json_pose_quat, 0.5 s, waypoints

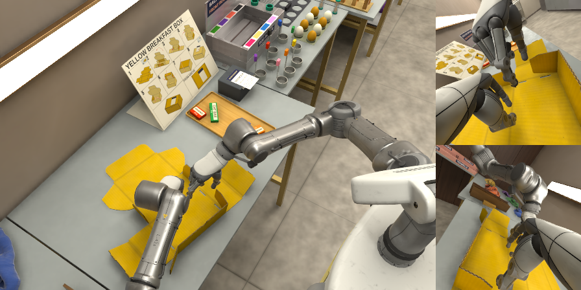R 579 -26 904, 6 21 -98, 29 93 22, 51, tips 11 4 133, 16 95 135, 7 47 80, -11 43 72. L 638 38 851, 1 1 -100, -40 91 0, 7, tips 16 -34 133, 18 -65 133, 7 -48 68, -11 -46 61. Base. Camera 109 433 1969, 41 -47 -78, -75 -66 0
{"right": {"position": [0.579, -0.026, 0.904], "rotation": [0.015, 0.150, 0.982, 0.111], "gripper": 0.051, "thumb": [0.011, 0.004, 0.133], "index": [0.016, 0.095, 0.135], "middle": [0.007, 0.047, 0.080], "ring": [-0.011, 0.043, 0.072]}, "left": {"position": [0.638, 0.038, 0.851], "rotation": [0.004, -0.206, 0.978, 0.002], "gripper": 0.007, "thumb": [0.016, -0.034, 0.133], "index": [0.018, -0.065, 0.133], "middle": [0.007, -0.048, 0.068], "ring": [-0.011, -0.046, 0.061]}, "base": [0.000, 0.000, 0.000]}

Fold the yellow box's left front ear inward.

{"right": {"position": [0.588, -0.024, 0.904], "rotation": [0.013, 0.158, 0.982, 0.100], "gripper": 0.065, "thumb": [0.009, -0.004, 0.134], "index": [0.016, 0.107, 0.135], "middle": [0.007, 0.047, 0.081]}, "left": {"position": [0.636, 0.046, 0.871], "rotation": [0.010, -0.240, 0.971, -0.009], "gripper": 0.030, "thumb": [0.014, -0.021, 0.123], "index": [0.017, -0.083, 0.127], "middle": [0.007, -0.047, 0.081], "ring": [-0.010, -0.043, 0.072]}}
